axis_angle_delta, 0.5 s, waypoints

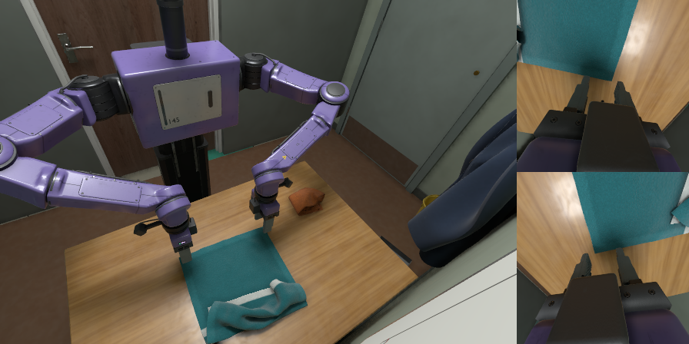R 424 -160 892, 8 0 -100, 99 -7 8, 48. L 448 97 892, 8 -1 -100, -99 6 -8, 48. Base. Camera 811 -199 1597, -58 40 -71, 50 86 8

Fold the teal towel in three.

right position: -0.2 -0.1 -5.1; rotation: -0.49 0.86 -0.15 0.8
left position: -0.3 0.2 -5.1; rotation: 0.35 0.92 0.18 0.9
base: 0.0 0.0 0.0
